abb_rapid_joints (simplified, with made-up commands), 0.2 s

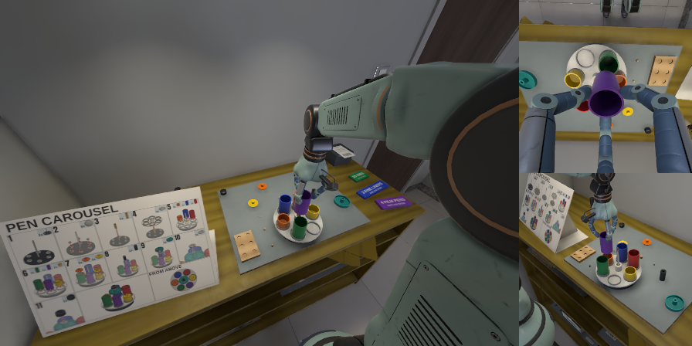R joints 18 -2 111 3 64 -79, 364 -109 240, 2 1 -100, 49 87 1, 43, tips 0 -30 146, 27 15 146, -25 14 146. Torso joints 293. Base. Camera 50 178 649, 72 -30 -62, -38 -93 0
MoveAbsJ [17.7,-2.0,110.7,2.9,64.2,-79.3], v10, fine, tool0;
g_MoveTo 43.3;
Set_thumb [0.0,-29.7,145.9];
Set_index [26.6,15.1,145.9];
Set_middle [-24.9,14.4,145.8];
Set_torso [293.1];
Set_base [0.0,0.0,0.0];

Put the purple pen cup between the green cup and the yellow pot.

MoveAbsJ [23.9,-1.4,114.3,3.3,60.6,-87.9], v300, fine, tool0;
g_MoveTo 28.9;
Set_thumb [0.0,-19.7,142.7];
Set_index [14.3,8.0,141.3];
Set_middle [-12.3,7.2,140.6];
Set_base [-0.1,0.1,0.0];
